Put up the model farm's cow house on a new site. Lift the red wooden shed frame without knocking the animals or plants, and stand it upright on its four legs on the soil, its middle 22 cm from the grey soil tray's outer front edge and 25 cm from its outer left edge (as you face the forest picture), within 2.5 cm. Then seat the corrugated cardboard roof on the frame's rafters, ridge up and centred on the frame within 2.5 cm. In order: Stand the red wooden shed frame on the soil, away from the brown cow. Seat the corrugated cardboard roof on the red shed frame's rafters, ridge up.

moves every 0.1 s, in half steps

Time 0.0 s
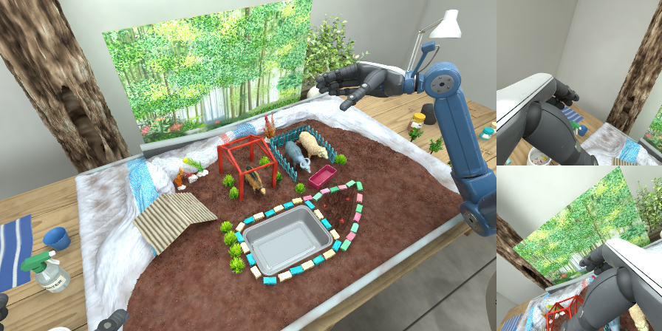C545 R561600430409534478478503597136t521485675i530648677m506649678r482650673l460647646e677665363 L428603278485548586596529500136t521515675i530352677m506351678r482350673l460353646e528654165

R502496496 L502498496
R502492498 L502492498
R502478498e498482504 L502478498e498482502
R502460498e498464504 L502460498e498464502
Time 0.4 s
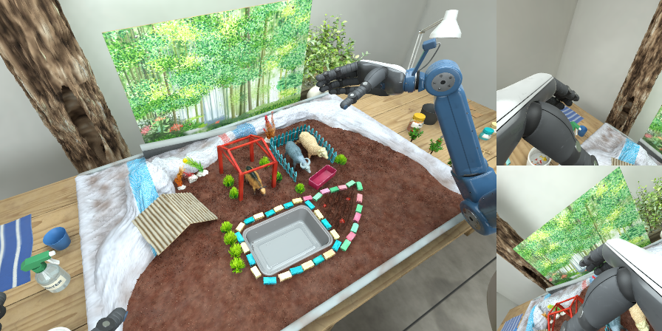C545 R561597430409534478478503597136t521485675i530648677m506649678r482650673l460647646e677664364 L428600278485548586596529500136t521515675i530352677m506351678r482350673l460353646e528653165

R502446496e498450506 L502446496e496450502
R502444496e497450510 L502444496e494450502
R502446498e497452510 L500448496e496452502
R502456498e498456500 L500458498e500456502
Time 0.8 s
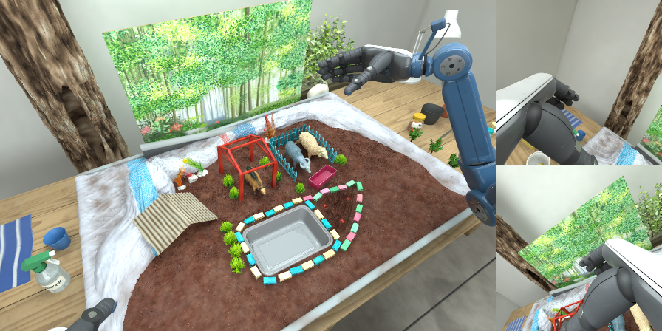C545 R561588430409534478478503597136t521485675i530648677m506649678r482650673l460647646e677654365 L428590278485548586596529500136t521515675i530352677m506351678r482350673l460353646e527643165

R502474498e499468488 L500476498e506468500
hold
L502498496
R500498496
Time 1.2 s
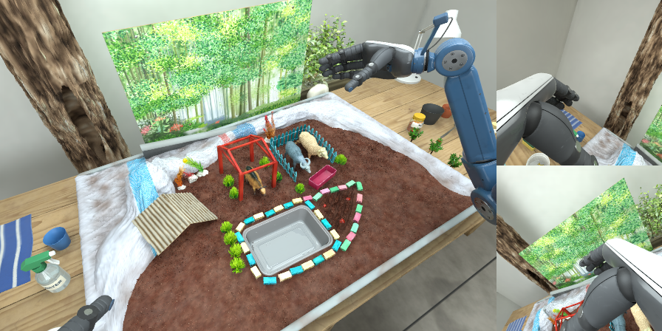C545 R561585430409534478478503597136t521485675i530648677m506649678r482650673l460647646e677650363 L428588278485548586596529500136t521515675i530352677m506351678r482350673l460353646e528639165

hold
hold
R488508497506500496500t500502501i500498501m500498500r500498500l500499501
R472520498511502491500t500505501i500495501m500494500r500495500l500496502
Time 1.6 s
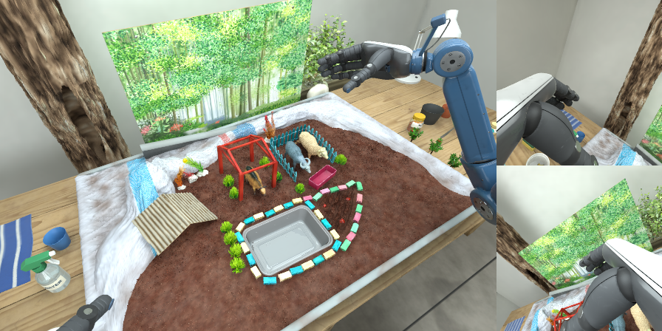C545 R560587430409536479478501598136t521486676i530646678m506648678r482648673l460646646e677650363 L428587278485548586596529500136t521515675i530352677m506351678r482350673l460353646e528639165

R450536499517502485500t500508501i500492501m500491500r500492500l500494503
R436546498523504481500t500507501i500493500m500495500r500495500l500494503
R426554493525504478500t500506500i500499498m500495500r500495500
R425554489528504476500t500504501i500507498m500499500r500496500
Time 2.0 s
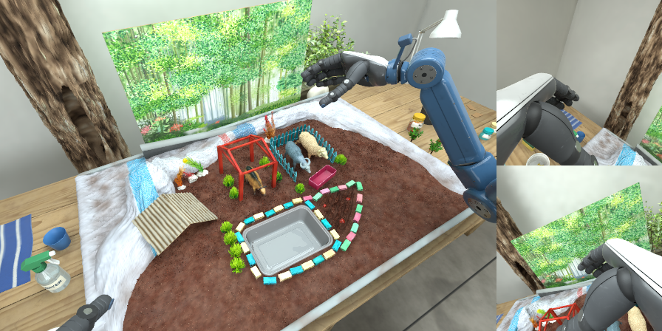C545 R548596431414549486479491597123t522494677i530636679m506641678r482641673l460639650e673650366 L428588278485548586596529500136t521515675i530352677m506351678r482350673l460353646e528639165

R427554486530506476500t500518502i500499501m500493500
R429554484530506476500t499500500i500498500m500498500l500503499
R431552478528506476500t500508500i500494500m500498500l500501500
R433552476528504474500t500491498i500506498m500501500l500503498e459504522
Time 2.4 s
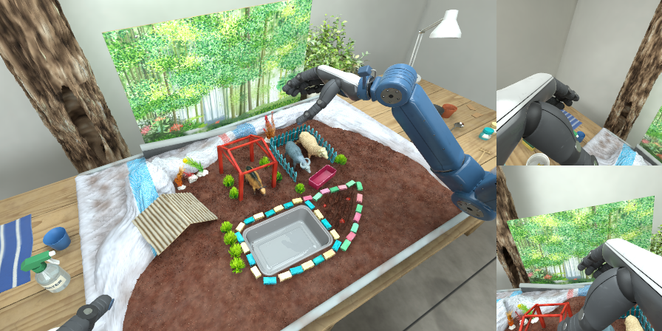C545 R532610428425567502479474594111t521504678i530636679m506637678r482638673l460641649e666651369 L428587278485548586596529500136t521515675i530352677m506351678r482350673l460353646e528639165

R436550472530504474500i500503499l501500500e457504517
R438550470530504476500i500500499l500498501e453508513
R440550466528504476500e448510505
R442548462526502476500t500499500e446510503
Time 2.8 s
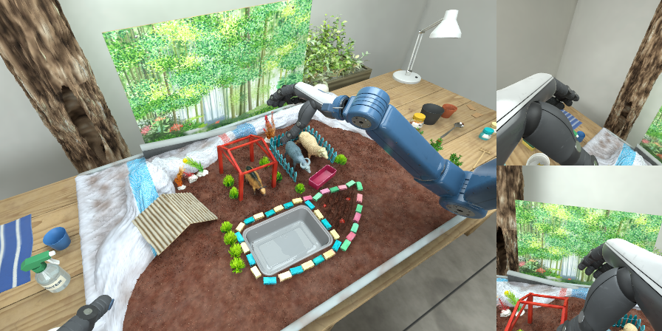C545 R521620424437576517476461589120t521496676i530637678m506637678r482638673l460639650e658653372 L428588278485548586596529500136t521515675i530352677m506351678r482350673l460353646e528639165

R444544459528502476500e444510501
R447546455528502476500e444512497
R449546453528504476500e442514492
R451542451526502476500e443512488
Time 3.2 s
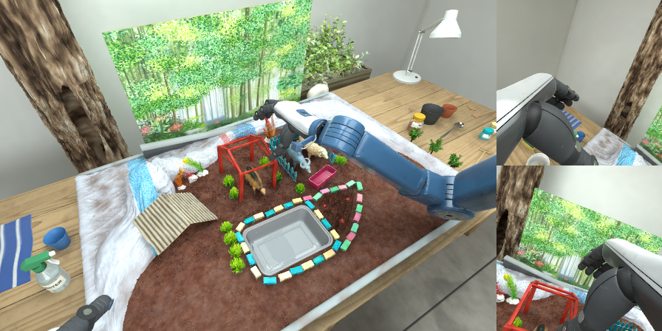C545 R510631416454581536470447579120t521496676i530637678m506637678r482638673l460638650e647655370 L428588278485548586596529500136t521515675i530352677m506351678r482350673l460353646e528639165

R457540449525502478500e447512487
R463534452523502479500e453510487
R474528460517502483500e461508490
R482518471511500489500
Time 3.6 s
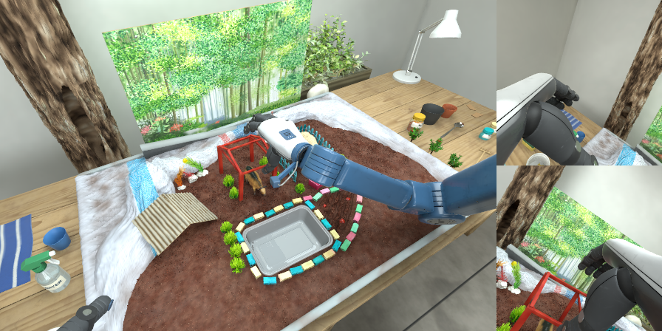C545 R503638408466580550464440571120t521496676i530637678m506637678r482638673l460638650e638657367 L428588277485548586596529500136t521515675i530352677m506351678r482350673l460353646e528639165

R493510486
R498500496500498498500
hold
R502496500
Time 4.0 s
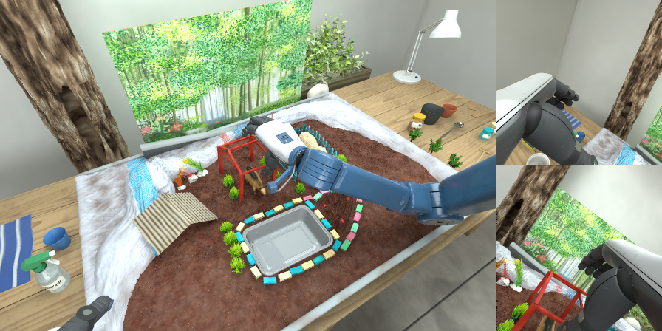C545 R502639406467580550462440570120t521496676i530637678m506637678r482638673l460638650e636658367 L428587277485548586596529500136t521515675i530352677m506351678r482350673l460353646e528639165

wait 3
R504496498
hold
R504496498
hold
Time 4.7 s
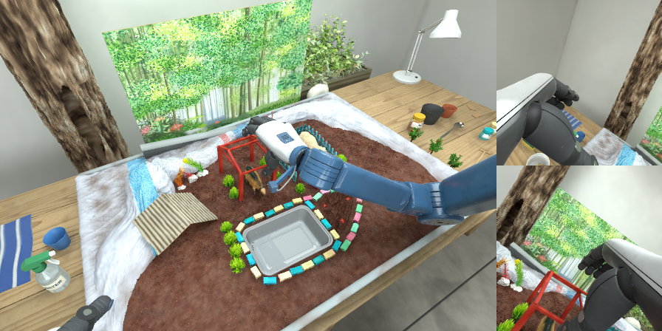C545 R503638406467580550462440570120t521496676i530637678m506637678r482638673l460638650e636658367 L428588277485548586596529500136t521515675i530352677m506351678r482350673l460353646e528639165

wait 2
R498508508
R493522516
R488536527
R486544531
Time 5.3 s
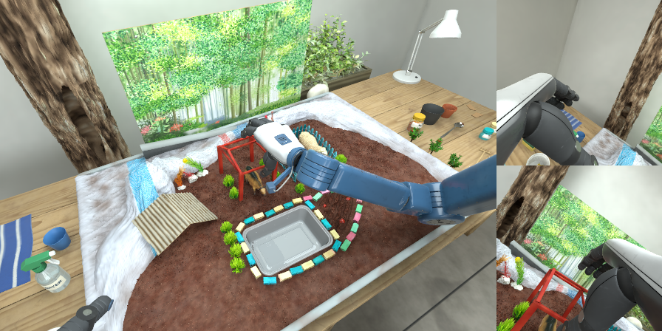C545 R501643409467580550462440570120t521496676i530637678m506637678r482638673l460638650e637658367 L428587277485548586596529500136t521515675i530352677m506351678r482350673l460353646e528639165

R484546533e504496508
R486542527t500503500i500497500m500498500r500498500l500499500e502496508
R489532521t500506500i500493500m500495500r500495500l500496502e498498506
R493524514t500509500i500491500m500492500r500492500l500494502e496500502
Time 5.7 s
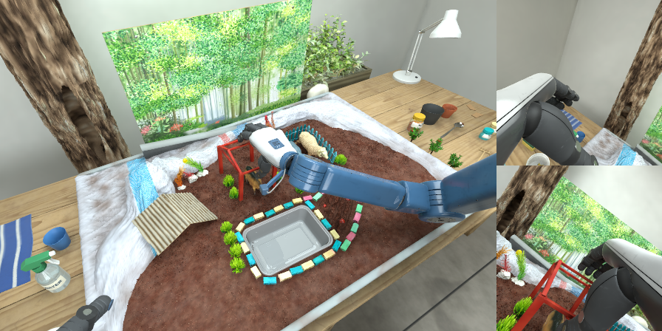C545 R498651415467580550462440570117t521498676i530635678m506636678r482637673l460637651e638657368 L428588277485548586596529500136t521515675i530352677m506351678r482350673l460353646e528639165

R498512508t500510500i500490500m500490500r500490500l501494503
R500502502t500510500i500490500m500489500r500490500l501494502
Rt500511500i500494500m500489500r500489500l500493502
Rt500501500i500499500m500501500r500494500l500492501
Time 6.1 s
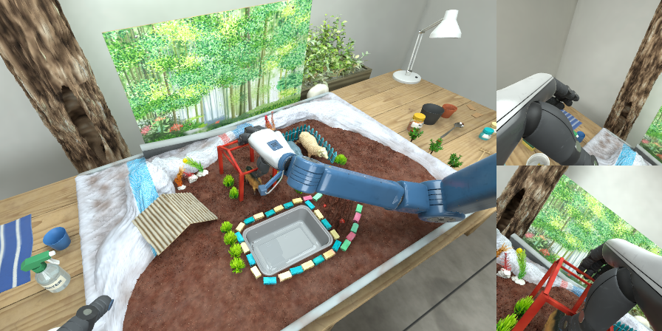C545 R497653416467580550462440570091t521510676i530623678m506621678r482623673l461628654e638657368 L428587277485548586596529500136t521515675i530352677m506351678r482350673l460353646e528639165

Rt500503501i500497501m500503500
Rt500508501i500494501m500503500
Rt500512500i500493500m500499500
R502490498t500512500i500492500m500497500
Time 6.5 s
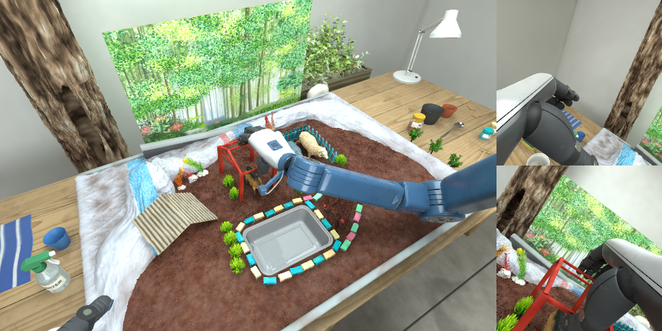C545 R497653416467580550462440570092t522510677i530623678m506624678r482622673l461622655e638657368 L428588277485548586596529500136t521515675i530352677m506351678r482350673l460353646e528639165

R502474498i500491500l500499500
R502450498
R502426500
R502414500e462488524
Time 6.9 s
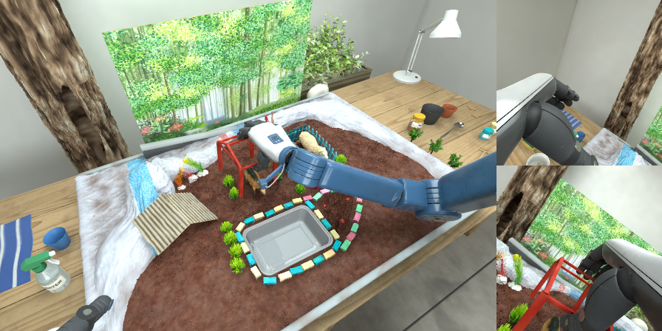C545 R497645416467580550462440570089t521512677i530623678m506621678r482622673l461621655e635656370 L428587277485548586596529500136t521515675i530352677m506351678r482350673l460353646e528639165

R502410498e458486526
R502424498e461488522
R502444500e467492514
R500464500e477494509
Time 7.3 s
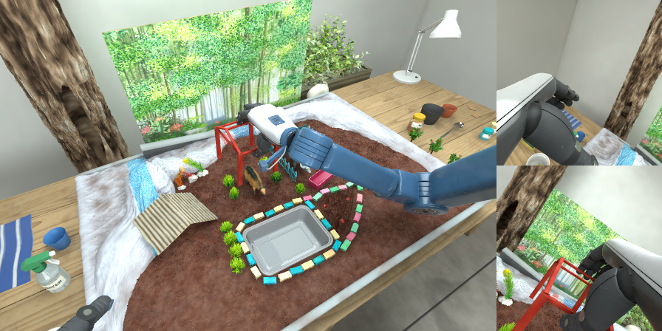C545 R497630416467580550462440570089t521512677i530623678m506621678r482622673l461621655e629654374 L428588277485548586596529500136t521515675i530352677m506351678r482350673l460353646e528639165

Re488498503
R502494498
hold
hold
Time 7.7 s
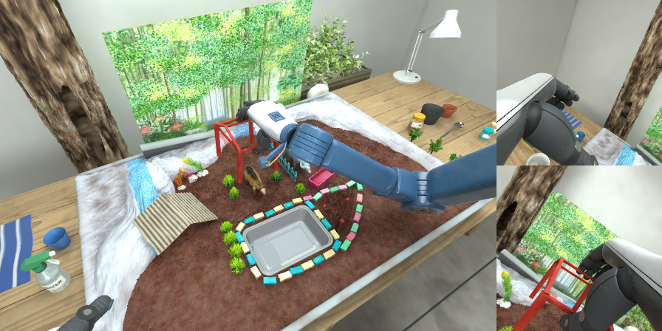C545 R497629416467580550462440570089t521512677i530623678m506621678r482622673l461621655e627654374 L428588277485548586596529500136t521515675i530352677m506351678r482350673l460353646e528639165

R497496484502494500500
R492494467502484500500
R485492447500474502500
R482492435500468502500e521490519
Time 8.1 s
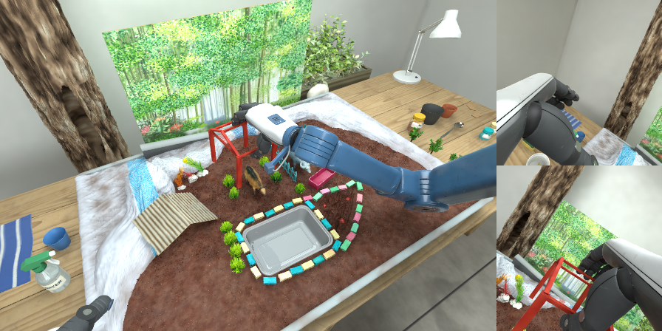C545 R494628409461580546453440565089t521512677i530623678m506621678r482622673l461621655e630653375 L428588277485548586596529500136t521515675i530352677m506351678r482350673l460353646e528639165

R479494425500464500500e520486525
R477494420500460500500e518484529
R475492420498460502500e516482529
R475492420498460502500e514480533
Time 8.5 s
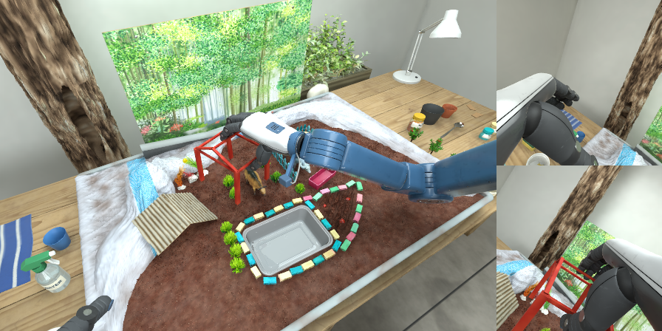C545 R489627395452580536440440552089t521512677i530623678m506621678r482622673l461621655e634651381 L428588277485548586596529500136t521515675i530352677m506351678r482350673l460353646e528639165

R473492420498458502500e510476537
R475492420498458502500e506474540
R475490420498458502500e499472542
R475490420498458502500e493468544
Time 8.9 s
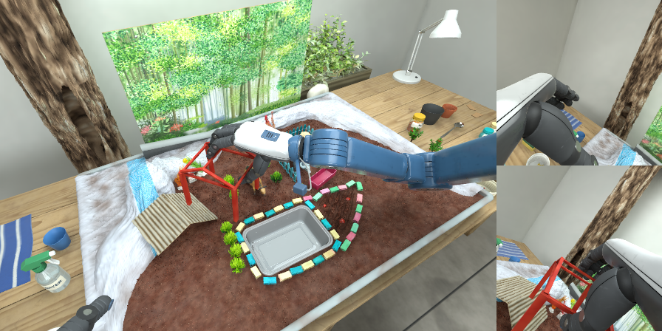C545 R482626376443580520426440531089t521512677i530623678m506621678r482622673l461621655e635646388 L428588277485548586596529500136t521515675i530352677m506351678r482350673l460353646e528639165

R473492420498458502500e489466545
R473492420498460502500e483464545
R473490420498460502500
R473490422498458502500
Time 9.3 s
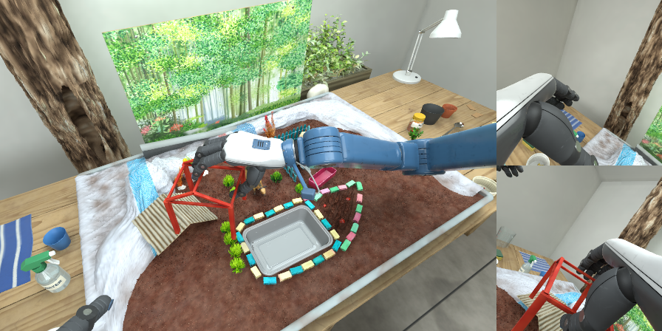C545 R477625361440580506421440512089t521512677i530623678m506621678r482622673l461621655e631639397 L428587277485548586596529500136t521515675i530352677m506351678r482350673l460353646e528639165

R471492422496458502500
R471492422496458502500
R471492422496460502500
R473492422498460502500
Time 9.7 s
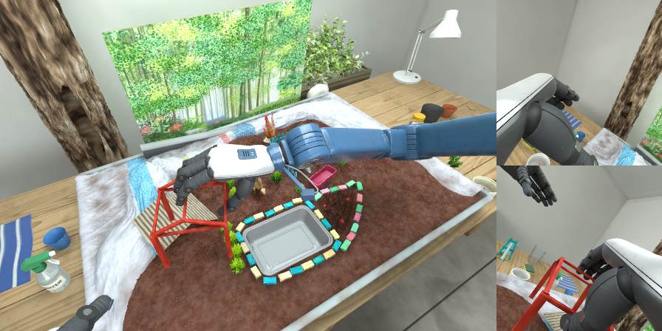C545 R470624344441580488421440490089t521512677i530623678m506621678r482622673l461621655e623630405 L428588277485548586596529500136t521515675i530352677m506351678r482350673l460353646e528639165

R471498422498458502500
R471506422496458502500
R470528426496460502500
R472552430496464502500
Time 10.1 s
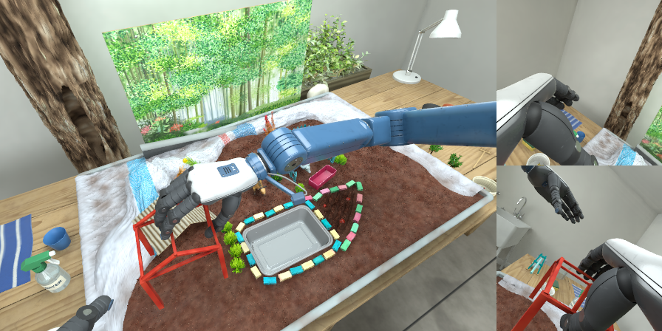C545 R464626328447580472427440468089t521512677i530623678m506621678r482622673l461621655e610619411 L428588277485548586596529500136t521515675i530352677m506351678r482350673l460353646e528639165

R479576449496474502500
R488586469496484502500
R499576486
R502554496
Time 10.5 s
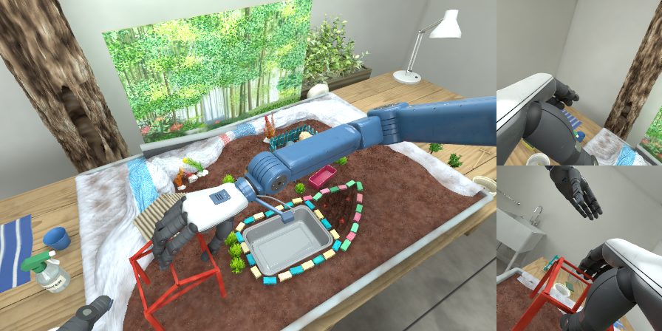C545 R461644320450579464432439459089t521512677i530623678m506621678r482622673l461621655e605617412 L428588277485548586596529500136t521515675i530352677m506351678r482350673l460353646e528639165

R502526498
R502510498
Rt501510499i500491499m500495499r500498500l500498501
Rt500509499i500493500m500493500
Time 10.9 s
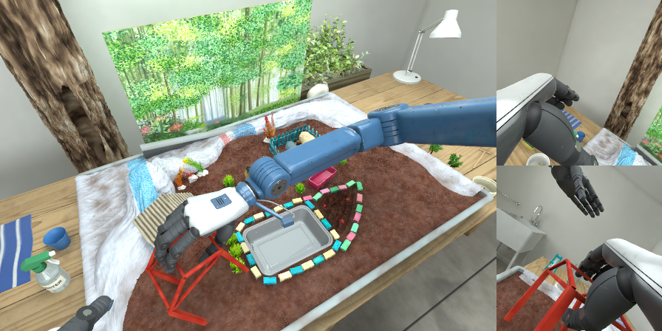C545 R461646319450579464432439460074t522522677i530614678m506620678r482621673l461621655e606618411 L428587277485548586596529500136t521515675i530352677m506351678r482350673l460353646e528639164

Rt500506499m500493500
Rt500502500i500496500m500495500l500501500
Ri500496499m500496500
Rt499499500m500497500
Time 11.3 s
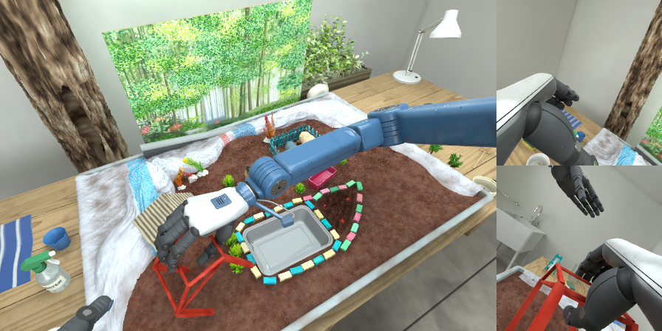C545 R461646319450579464432439460062t522527676i530609678m506611678r482620673l461621655e605618411 L428588277485548586596529500136t521515675i530352677m506351678r482350673l460353646e528639164

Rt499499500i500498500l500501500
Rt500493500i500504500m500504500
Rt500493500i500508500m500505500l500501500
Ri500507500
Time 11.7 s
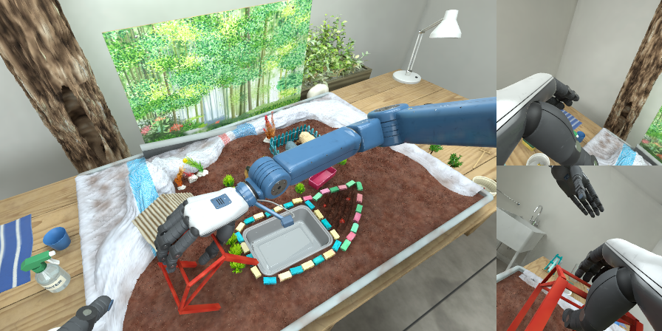C545 R461646320450579464432439460070t521522676i530612678m506614678r482620673l461622655e605618411 L428588277485548586596529500136t521515675i530352677m506351678r482350673l460353646e528639165

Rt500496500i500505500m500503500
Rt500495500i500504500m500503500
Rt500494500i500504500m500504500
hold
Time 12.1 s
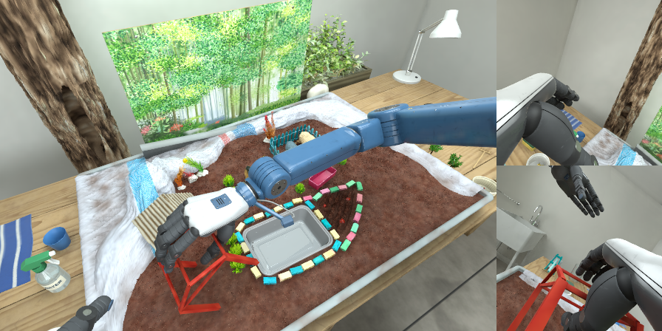C545 R461646320450579464432439460082t521515676i530618678m506618678r482620673l461622655e605618411 L428588277485548586596529500136t521515675i530352677m506351678r482350673l460353646e528639165

hold
R504500500
R512504507502498496500
R521508513504498494500
R531512520506500492500
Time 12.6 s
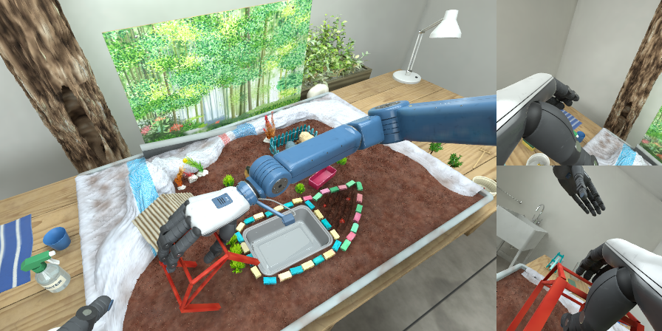C545 R463647321452580465431441458084t521514676i530619678m506619678r482620673l461622655e606616413 L428588277485548586596529500136t521515675i530352677m506351678r482350673l460353646e528639165

R535516520507500490500
R531516518507500490500
R523512513504500492500
hold
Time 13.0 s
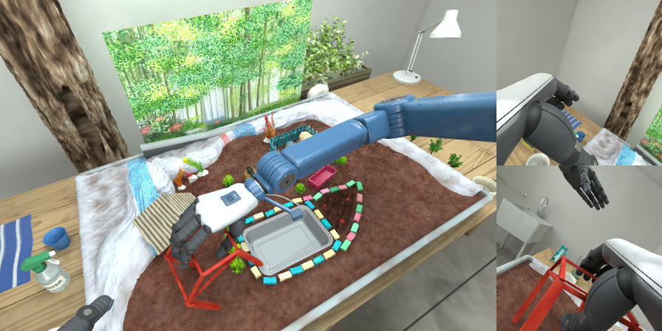C545 R469651325457584468428447456084t521514676i530619678m506619678r482620673l461622655e610613416 L428587277485548586596529500136t521515675i530352677m506351678r482350673l460353646e528639165

hold
hold
R502498498
Rt500503500i500499500
Rt500506500i500495500m500496500r500496500l500497500
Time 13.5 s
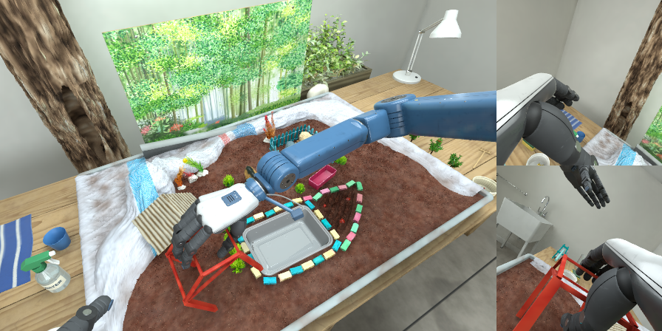C545 R469651325457585469427447456084t521514676i530619678m506619678r482620673l461622655e610613416 L428588277485548586596529500136t521515675i530352677m506351678r482350673l460353646e528639165

Rt500509500i500492500m500493500r500492500l500493500
Rt500500501i500490500m500490500r500490500
Ri500501500m500489500r500489500l500504500
Rt500503500i500500501m500502500r500497500l500501500
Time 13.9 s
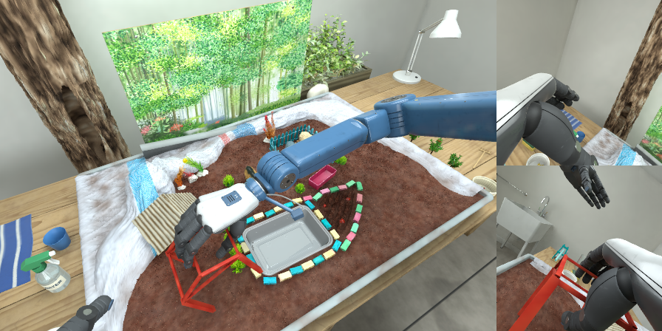C545 R469651325457585468427447456074t521516677i530614678m506609678r482609673l461619655e610613416 L428588277485548586596529500136t521515675i530352677m506351678r482350673l460353646e528639165

Rt501511499i500498500m500504500r500501500l500501500
Rt501515499i500493500m500503500l500501500
Ri500491499l499500500
Rt500508499i500488499m500496499r500499500l499500500
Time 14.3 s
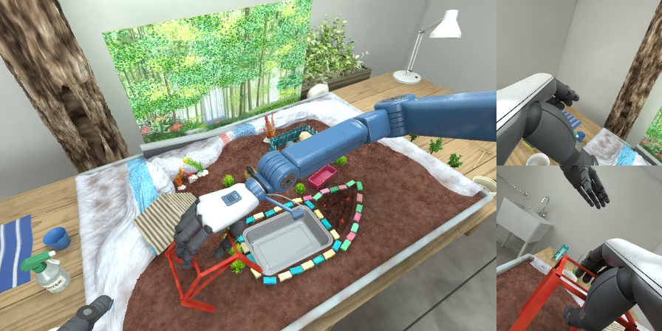C545 R469651325457585468427447456065t522527676i530615678m506611678r482609673l461621655e611613416 L428588277485548586596529500136t521515675i530352677m506351678r482350673l460353646e528639165

Ri500487499r500497500
Ri500490500l500499500
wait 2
R496484496
R489470491500500500500
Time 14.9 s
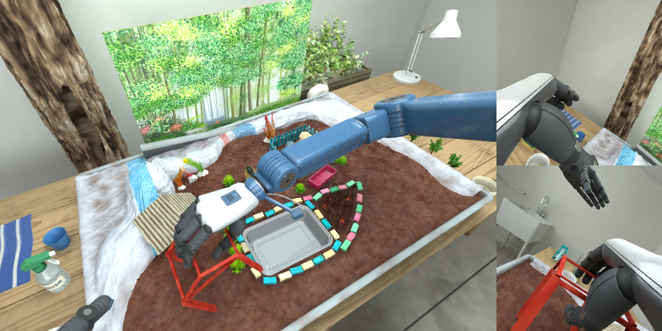C545 R469650325457585468427447456059t522530675i530611678m506608677r482606673l461620655e610613416 L428588277485548586596529500136t521515675i530352677m506351678r482350673l460353646e528639165

R471466480496500508500i499489499l500499500
R458476471493498516500t500506500i499489498m500497500r500497500
R458494471489498521500
R465506478487498523500i500492499
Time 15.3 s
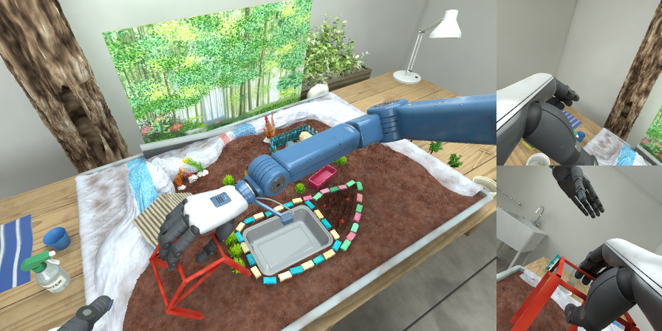C545 R460646320449578463434437459056t521531675i529609678m506606677r482605673l461619655e605615413 L428588277485548586596529500136t521515675i530352677m506351678r482350673l460353646e528639165

R477520483486498525500
R483522487486498527500
R488526493486500525500
R490526497487500523500
